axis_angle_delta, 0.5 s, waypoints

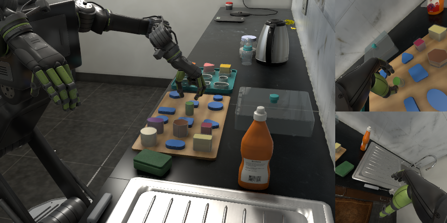R 452 -331 290, 0 0 -100, 100 0 0, 96, tips 15 -12 123, 21 106 124, 4 106 125, -13 107 122, -28 104 102. L 484 244 85, -1 1 -100, -96 -28 0, 37, tips 15 -21 125, 23 -72 125, 7 -73 125, -10 -40 66, -22 -39 60. Base. Camera 1033 -844 602, -46 78 -43, 87 50 -1

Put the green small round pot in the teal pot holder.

right position: 0.0 0.0 0.0; rotation: -0.94 -0.34 -0.06 0.1; thumb: 0.0 0.0 0.0
left position: -0.2 0.0 -3.4; rotation: -0.73 -0.28 0.62 0.7; gripper: 3.7; thumb: 0.0 0.0 0.0; index: 0.0 0.0 0.0; middle: 0.0 0.0 0.0; ring: 0.0 0.0 0.0; little: 0.0 0.0 0.0
base: 0.0 0.0 0.0
